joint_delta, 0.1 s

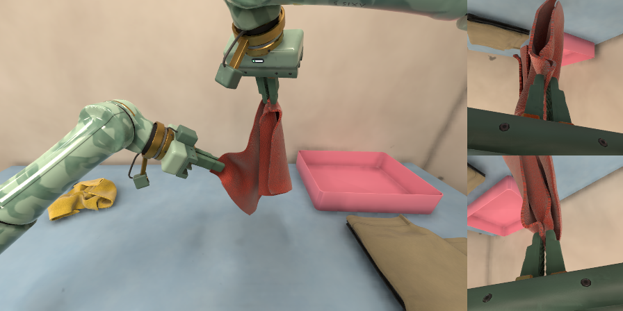R joints 144 9 -102 74 132 -117 123, 586 -73 443, 58 -28 -77, 42 91 -1, 5. L joints 82 34 -49 104 106 -78 8, 565 36 299, 33 -76 -55, 94 31 13, 6. Torso joints 258. Base. Head 0 28. Camera 192 0 520, 88 0 -47, 0 -100 0

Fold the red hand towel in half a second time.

R490512507531489485442498 L525494489485494471474499 B500500500
